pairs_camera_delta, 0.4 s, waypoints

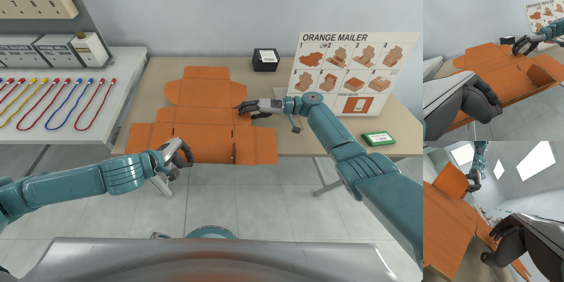R 140 -106 613, -64 18 75, -77 -26 -59, 40, tips 15 19 124, 21 74 125, 4 74 125. L -68 60 497, 47 46 75, 0 85 -52, 0, tips 14 -32 123, 20 -42 120, 6 -48 125. Base. Head 1 57. Camera 500, 0 -55 -84

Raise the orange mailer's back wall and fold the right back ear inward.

R: position x=+0 y=-1 z=+0 grip=-8 thumb thumb_x=+0 thumb_y=+5 thumb_z=+0 index index_x=+0 index_y=-4 index_z=+0 middle middle_x=+0 middle_y=-5 middle_z=+0 | L: position x=+0 y=+2 z=+5 rotation rx=-0.6 ry=-0.3 rz=+0.1 thumb thumb_x=+7 thumb_y=-35 thumb_z=-17 index index_x=-1 index_y=+17 index_z=-11 middle middle_x=-2 middle_y=+10 middle_z=-6 | base forward=+0 left=+0 turn_left=+0.0
